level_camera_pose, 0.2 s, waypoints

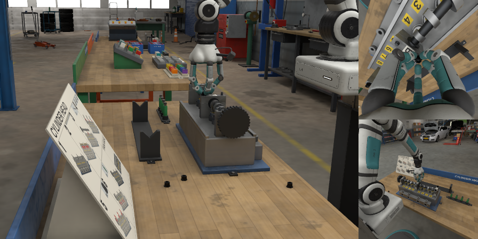R 86 270 1373, 0 100 0, -100 0 6, 20, tips 0 -19 147, 18 -6 147, 10 15 146, -11 14 146, -17 -6 147. Base. Camera 466, 0 26 96, 100 -1 0
R522567593500600500400500506020t500500500i500500500m500500500r500500500l500500500 B500500500

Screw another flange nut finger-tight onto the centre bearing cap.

R521567593500600500408500461021t500500499m501500500
